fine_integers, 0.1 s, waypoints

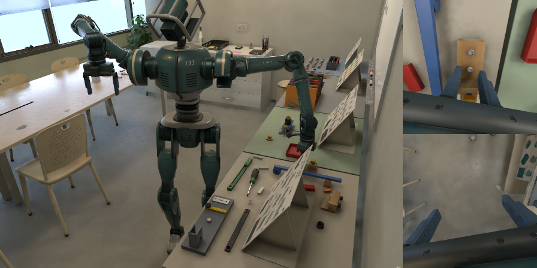R 390 -253 485, 0 0 -100, 0 100 0, 110. L 153 616 63, -1 0 -100, -89 45 1, 29. Base. Camera 1547 382 925, -87 -17 -46, -18 98 -3
38956,-25320,48492,-3,-31412,-13,11000,15271,61641,6315,16456,-26663,-55,2948,0,0,0

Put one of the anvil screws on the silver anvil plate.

38928,-25380,48435,-2,-31412,-12,11000,15236,61838,4715,16564,-26609,-77,2948,35,55,1
